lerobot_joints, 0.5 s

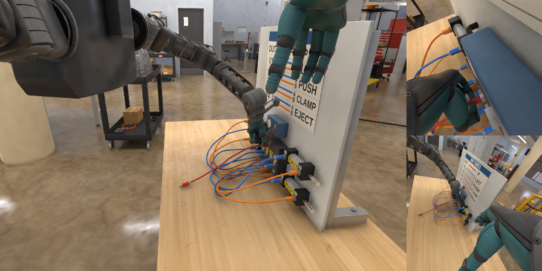R joints 107 62 -94 95 -53 75 148, 512 -243 513, -17 7 -98, 39 92 0, 96, tips 15 -12 123, 21 106 124, 4 106 125, -13 107 122. L joints 54 60 -83 101 -130 76 -15, 504 347 131, 37 -31 -88, 29 -86 43, 1, tips 15 -35 106, 18 -59 108, 7 -45 63, -10 -43 55. Torso joints 569. Base. Camera 478 -629 575, -22 90 -38, 97 24 0
{"right_j1.pos": 107.1, "right_j2.pos": 62.2, "right_j3.pos": -93.9, "right_j4.pos": 94.6, "right_j5.pos": -52.9, "right_j6.pos": 74.6, "right_j7.pos": 148.1, "right_grip.pos": 100, "right_thumb_x.pos": 15.0, "right_thumb_y.pos": -12.1, "right_thumb_z.pos": 123.1, "right_index_x.pos": 21.1, "right_index_y.pos": 105.7, "right_index_z.pos": 124.2, "right_middle_x.pos": 4.0, "right_middle_y.pos": 106.3, "right_middle_z.pos": 125.3, "right_ring_x.pos": -12.5, "right_ring_y.pos": 106.7, "right_ring_z.pos": 121.6, "left_j1.pos": 53.8, "left_j2.pos": 60.3, "left_j3.pos": -83.0, "left_j4.pos": 100.9, "left_j5.pos": -129.5, "left_j6.pos": 76.2, "left_j7.pos": -14.8, "left_grip.pos": 1, "left_thumb_x.pos": 15.1, "left_thumb_y.pos": -35.5, "left_thumb_z.pos": 105.6, "left_index_x.pos": 18.3, "left_index_y.pos": -58.9, "left_index_z.pos": 108.5, "left_middle_x.pos": 6.8, "left_middle_y.pos": -44.9, "left_middle_z.pos": 62.8, "left_ring_x.pos": -10.0, "left_ring_y.pos": -43.1, "left_ring_z.pos": 55.3, "t1.pos": 569.5, "forward.pos": 0.0, "left.pos": 0.0, "turn_left.pos": 0.0}

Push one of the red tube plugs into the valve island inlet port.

{"right_j1.pos": 107.2, "right_j2.pos": 62.3, "right_j3.pos": -93.9, "right_j4.pos": 94.7, "right_j5.pos": -52.9, "right_j6.pos": 74.6, "right_j7.pos": 148.2, "right_grip.pos": 100, "right_thumb_x.pos": 14.9, "right_thumb_y.pos": -12.0, "right_thumb_z.pos": 123.1, "right_index_x.pos": 21.1, "right_index_y.pos": 105.6, "right_index_z.pos": 124.3, "right_middle_x.pos": 3.9, "right_middle_y.pos": 106.3, "right_middle_z.pos": 125.3, "right_ring_x.pos": -12.6, "right_ring_y.pos": 106.7, "right_ring_z.pos": 121.6, "left_j1.pos": 53.7, "left_j2.pos": 60.2, "left_j3.pos": -83.1, "left_j4.pos": 101.1, "left_j5.pos": -129.4, "left_j6.pos": 76.3, "left_j7.pos": -14.7, "left_grip.pos": 0, "left_thumb_x.pos": 15.7, "left_thumb_y.pos": -34.3, "left_thumb_z.pos": 105.6, "left_index_x.pos": 18.8, "left_index_y.pos": -59.7, "left_index_z.pos": 108.5, "left_middle_x.pos": 6.8, "left_middle_y.pos": -44.9, "left_middle_z.pos": 62.0, "left_ring_x.pos": -10.0, "left_ring_y.pos": -43.8, "left_ring_z.pos": 55.3, "t1.pos": 569.4, "forward.pos": -0.3, "left.pos": -0.1, "turn_left.pos": 0.0}
